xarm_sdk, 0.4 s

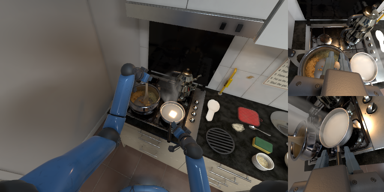R 463 -197 201, 82 8 -57, -32 -76 -56, 42. L 715 -29 366, 56 -46 -69, -64 -77 0, 14. Base. Head 0 50. Camera 108 0 911, 64 0 -77, 0 -100 0
right.set_servo_cartesian([463.3, -196.8, 200.5, -135.4, -36.6, -53.5])
right.set_gripper_position(383)
left.set_servo_cartesian([714.8, -29.3, 365.9, 180.0, -46.2, -39.7])
left.set_gripper_position(123)
base.move(0.0, 0.0, 0.0)
head.move(0.1, 50.0)

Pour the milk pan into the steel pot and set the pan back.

right.set_servo_cartesian([463.2, -196.7, 200.6, -135.4, -36.6, -53.5])
left.set_servo_cartesian([734.2, -29.0, 366.6, 180.1, -46.3, -39.7])
left.set_gripper_position(2)
head.move(0.2, 49.9)
